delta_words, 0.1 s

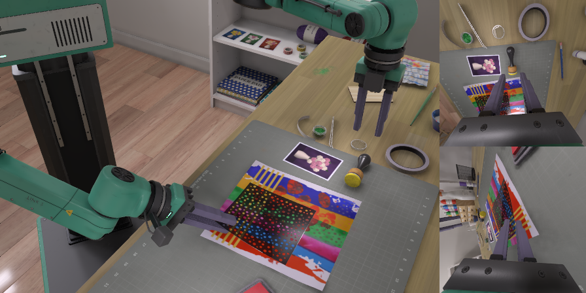R 10 651 539, 81 57 16, -56 82 -11, 14. L 299 544 699, 2 100 -10, 84 -7 -53, 32. Camera 679, 0 65 76, 100 0 0

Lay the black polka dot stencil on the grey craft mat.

R left 17 near 3 tipaway 0 L right 0
